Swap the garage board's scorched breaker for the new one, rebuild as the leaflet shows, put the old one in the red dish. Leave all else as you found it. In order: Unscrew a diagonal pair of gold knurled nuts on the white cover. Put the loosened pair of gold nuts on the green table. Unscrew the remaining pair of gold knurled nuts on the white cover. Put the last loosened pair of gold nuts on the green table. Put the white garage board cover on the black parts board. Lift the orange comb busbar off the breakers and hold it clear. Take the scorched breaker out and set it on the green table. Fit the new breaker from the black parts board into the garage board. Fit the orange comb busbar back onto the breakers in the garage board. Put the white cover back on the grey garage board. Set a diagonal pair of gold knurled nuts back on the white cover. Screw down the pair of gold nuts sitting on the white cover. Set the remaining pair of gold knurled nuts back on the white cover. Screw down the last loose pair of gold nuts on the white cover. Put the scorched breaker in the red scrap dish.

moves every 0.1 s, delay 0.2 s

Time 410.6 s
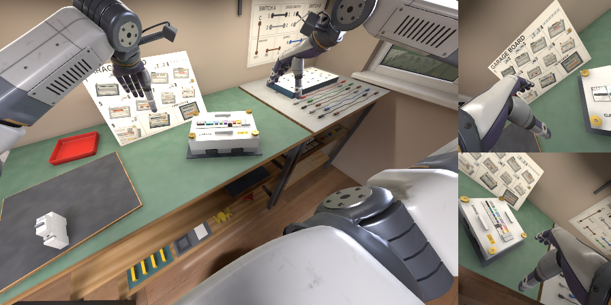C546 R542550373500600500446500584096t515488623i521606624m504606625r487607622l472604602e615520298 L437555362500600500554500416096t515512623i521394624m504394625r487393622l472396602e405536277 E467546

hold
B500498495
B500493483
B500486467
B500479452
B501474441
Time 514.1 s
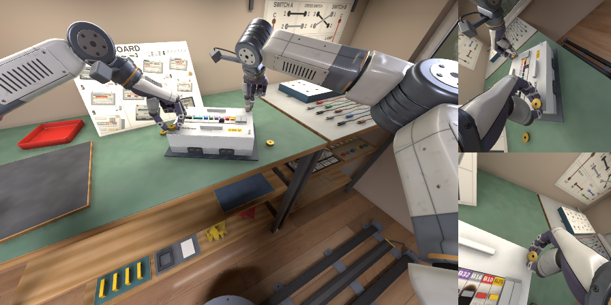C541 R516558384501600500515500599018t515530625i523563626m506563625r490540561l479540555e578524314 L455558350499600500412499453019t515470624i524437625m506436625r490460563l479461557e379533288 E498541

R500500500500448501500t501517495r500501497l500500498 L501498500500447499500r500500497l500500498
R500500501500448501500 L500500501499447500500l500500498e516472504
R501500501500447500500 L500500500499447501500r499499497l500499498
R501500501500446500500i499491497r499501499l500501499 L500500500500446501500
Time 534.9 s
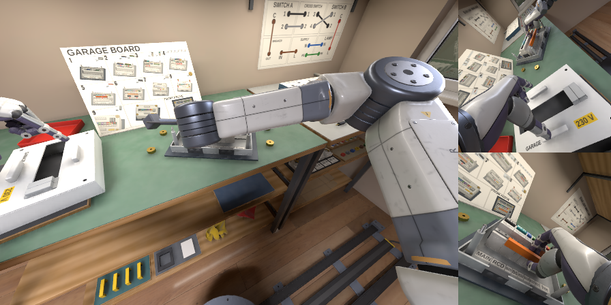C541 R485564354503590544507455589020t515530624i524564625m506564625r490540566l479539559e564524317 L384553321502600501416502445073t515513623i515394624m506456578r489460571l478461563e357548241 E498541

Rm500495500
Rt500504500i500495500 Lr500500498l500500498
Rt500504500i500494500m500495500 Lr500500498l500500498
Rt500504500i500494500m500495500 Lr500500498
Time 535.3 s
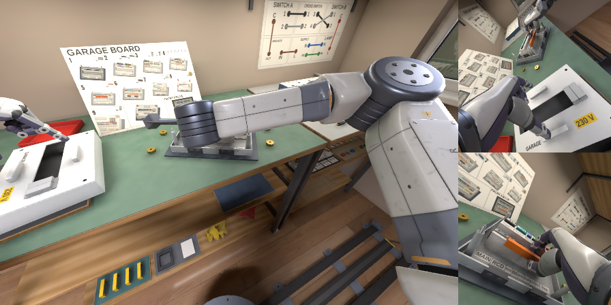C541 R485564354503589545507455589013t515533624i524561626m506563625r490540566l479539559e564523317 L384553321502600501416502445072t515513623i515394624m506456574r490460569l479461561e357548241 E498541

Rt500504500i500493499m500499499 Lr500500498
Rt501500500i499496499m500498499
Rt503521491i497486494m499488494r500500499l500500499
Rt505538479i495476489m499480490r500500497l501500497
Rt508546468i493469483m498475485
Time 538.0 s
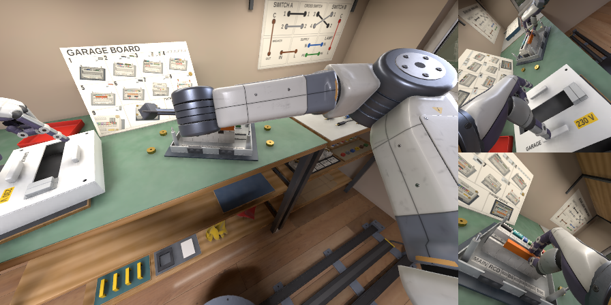C541 R485559354503590544507456590004t515539623i524557626m507558625r490543556l478542551e565521315 L384554321502600501416502445072t515513623i515394624m506456574r490460567l479461560e357548241 E498541

hold
R500491500t507540475i495475488m498479488 L501493501500498500500t500488502i500517502
R500482500t506534481i496479490m498482490 L505486502500496500500
R503474501t505527487i497483493m499486493 L513486505500494500500t500487501i500515501
R507474503499499500500t504524490i499484494m500489495 L523491509500493500500t500490500i500510500
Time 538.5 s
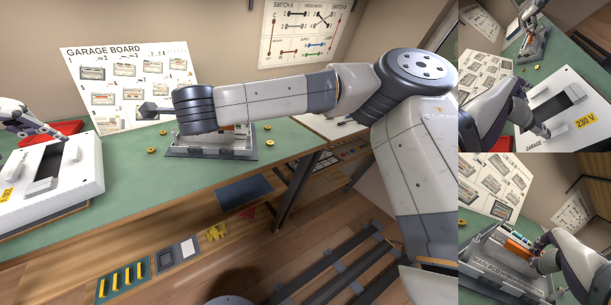C541 R485557354503590544507456590004t514538623i523557626m506558625r490543556l478542551e565519315 L384552321502600501417502444062t515507624i515404626m506456574r490460566l479461560e357547242 E498541

R514479508499495500500t503521491i500485494m501491496e521493492 L535497515500491500500t500491500i500504500
R522487514498491500500t503520492i498487495e536500492 L546499520500490500500t500491500i500504500
R534494521497486500500t503519493i498489496m499492496e550512491 L552500522500489501500t500499500
R543498526496484500500t503518493e559519488 L553500523500488501500t500495500i500508500m500500498r500500498l500500498
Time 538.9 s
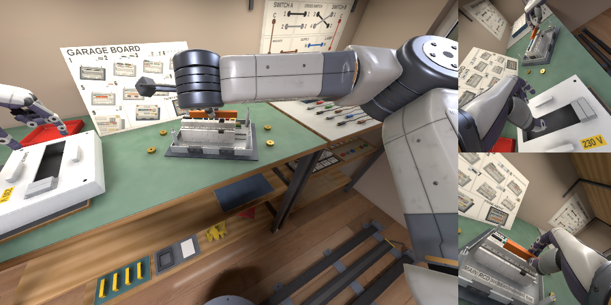C541 R489547357502590543503457590005t514537624i524556626m507558625r490543556l478542551e574517312 L395549326502600501424502435043t515494625i515416626m506456574r490460566l479461560e358544247 E498541

R548501529496482500500i498490496m499493496e560523483 L553500523500488500500t500498500i500501500m500501500r500500499l501500500
R548500529496482500500t503517494i498491497e554523480 L553499522500488499500m500500501
R548500529496482499500m499493497e546523480 L552500522500488500500r500500501l500500501e514480532
R548499530496481499500e537520481 L552500522500488500500
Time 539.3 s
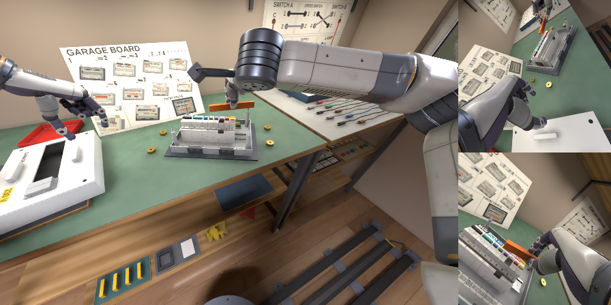C541 R505546367493593537481463591006t514536624i524556626m506558625r490543556l478542551e597525305 L417548335501600501436501423036t515489625i515420626m506457573r490460565l479461559e361539259 E498541

R549500531496481498500 L553500522500488500500
R549500530497482498500 L553500523500487500500
R547500530497482498500m500494497 L553500523500487500500
R545500528497482498500 L552500522500488500500e534476537
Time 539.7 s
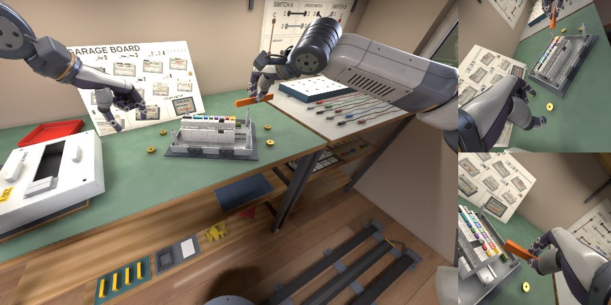C541 R523546377487595529460468586006t514536624i524556626m506558625r490543556l478542551e607531300 L436548343501600501448501415037t515489625i515418626m506456575r490460566l479461560e367532270 E498541

R539500525498484498500 L552500522500488500500e538476535
R532500520498487498500 L552499522500488500500e542477534
R523500514499490498500 L553500522500488500500e546480533
R515499510499494498500 L552500523501488500500e549482530
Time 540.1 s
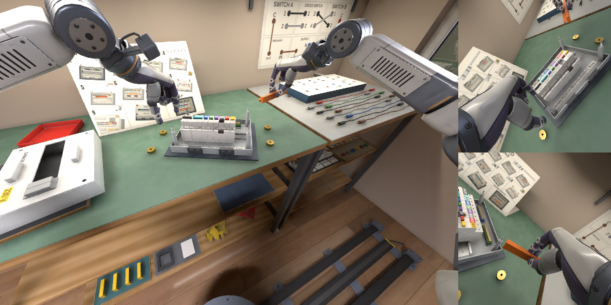C541 R543546390482596520438473574006t514536624i524556626m506558625r490543556l478542551e609537300 L461548353500600500466500406037t515489625i515418626m506456575r490460566l479461560e386520290 E498541

R507501505500497499500 L549500521501488500500e550486527
R502500501 L545500519500489499500e547489522
L536501515500491499500
R500499499500500499500 L527503511500494500500
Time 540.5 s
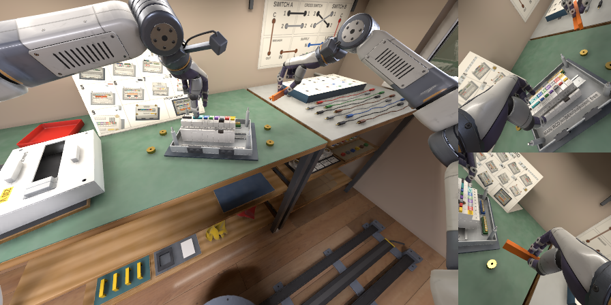C541 R548546393482597517432475569006t514536624i524556626m506558625r490543556l478542551e607538302 L479548361500600500481500402037t515489625i515418626m506456575r490460566l479461560e402515299 E498541

L515506506500495500500
L507509503500496500500
L502506501
R500500500
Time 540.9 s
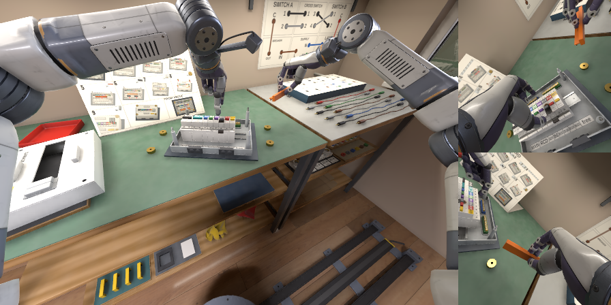C541 R548546393483597518432475569006t514536624i524556626m506558625r490543556l478542551e607538302 L491550366500600499491499400037t515489625i515418626m506456575r490460566l479461560e415513304 E498541

L500500500
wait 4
L500500499
hold
hold
hold
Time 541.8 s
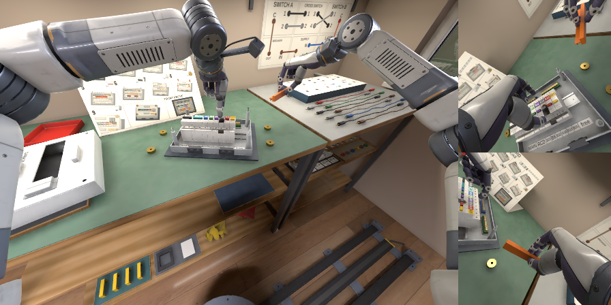C541 R549546393483597518432475569006t514536624i524556626m506558625r490543556l478542551e607538302 L492551366500600499493499400037t515489625i515418626m506456575r490460566l479461560e416513305 E498541

L500508499
L500516499
L500522499
L500521500
L501519500e498504501
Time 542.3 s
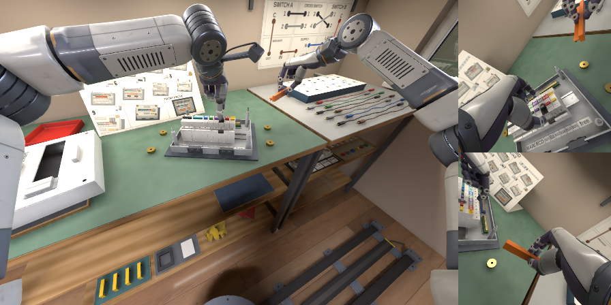C541 R549546393483597518432475569006t514536624i524556626m506558625r490543556l478542551e607538302 L492555366500600499493499400037t515489625i515418626m506456575r490460566l479461560e415516306 E498541

L501513500
L500507499
hold
hold
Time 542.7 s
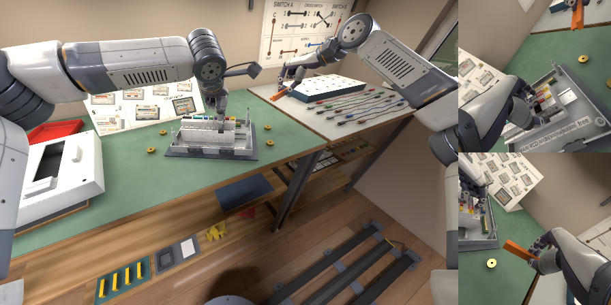C541 R549546393483597518432475569006t514536624i524556626m506558625r490543556l478542551e607538302 L492562366500600499493499400037t515489625i515418626m506456575r490460566l479461560e414517306 E498541

hold
Lt500496500i500504500
hold
Li500505500
Lt500496500i500505500
Lt500496500i500505500
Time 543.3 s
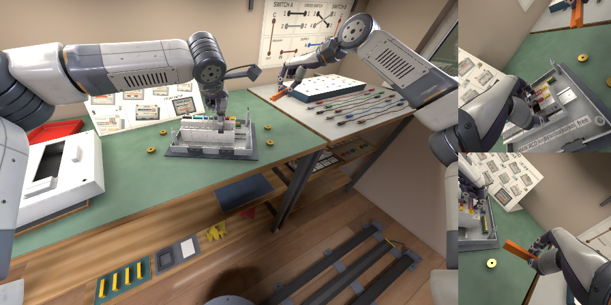C541 R549546393483597518432475569006t514536624i524556626m506558625r490543556l478542551e607538302 L492562366500600499493499400033t515486625i515420626m506456575r490460566l479461560e414517306 E498541

Lt500496500i500501500
Lt500495500
Lt500495499
Lt500494500
Lt500492498i501510498m500500499
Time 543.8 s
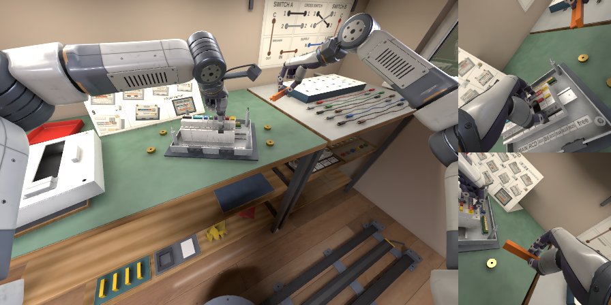C541 R549546393483597518432475569006t514536624i524556626m506558625r490543556l478542551e607538302 L492562366500600499493499400025t515479625i515422626m506456575r490460566l479461560e414517306 E498541

Lt502474493i503528493m500500497r500500497l500500498
Lt504459482i506543483l501500497
L500499500t505454478i507547479m500500497r500500497
L500497500t505454478m500500497r500500497l501499497
L500494501m500500497r500500497
L500492501i507548479m500500497r500500497l500500498
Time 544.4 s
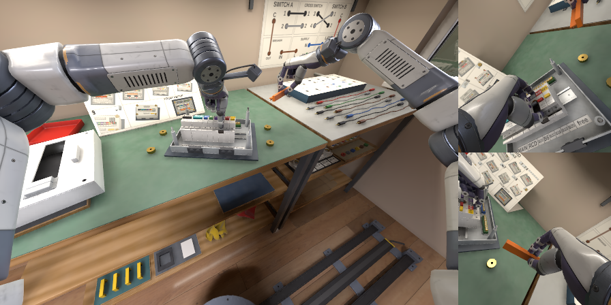C541 R549546393483597518432475569006t514536624i524556626m506558625r490543556l478542551e607538302 L492563366500600499493499400022t515476624i515424625m506456571r490460563l479461557e414517306 E498541

L500491501m500500497r500500497l500500498
L500489501
L500489500t505456479m500500497r500499497l500499498
L501495500t505458480i507550478m500500497l500499498
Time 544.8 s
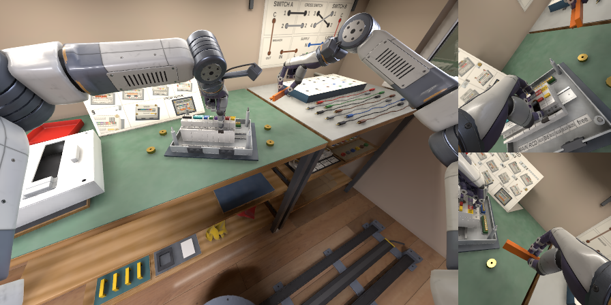C541 R549546393483597518432476569006t514536624i524556626m506558625r490543556l478542551e607538302 L492561366500600499493499400021t515475624i515422625m506456567r491460560l479460554e414516306 E498541

L500496501
L500498500m500499498r499499499l500499499
hold
hold
